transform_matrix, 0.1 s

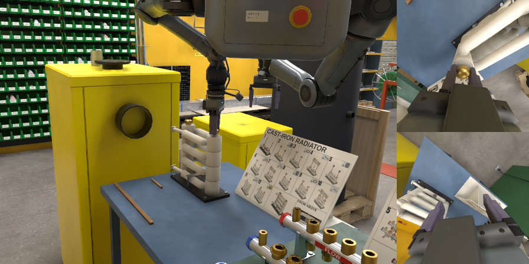R 535 7 347, 0 0 -100, 0 -100 0, 94. L 344 184 274, 0 0 -100, 100 -9 0, 31. Base. Camera -940 15 608, 95 17 -26, 18 -98 3
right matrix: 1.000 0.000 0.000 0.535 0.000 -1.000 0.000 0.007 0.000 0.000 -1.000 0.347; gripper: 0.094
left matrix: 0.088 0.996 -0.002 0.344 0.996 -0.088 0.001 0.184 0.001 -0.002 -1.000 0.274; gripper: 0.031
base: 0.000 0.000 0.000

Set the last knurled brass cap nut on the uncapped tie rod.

right matrix: 1.000 0.000 0.000 0.535 0.000 -1.000 0.000 0.006 0.000 0.000 -1.000 0.348
left matrix: 0.493 0.870 -0.001 0.344 0.870 -0.493 0.001 0.183 0.001 -0.002 -1.000 0.272; gripper: 0.000
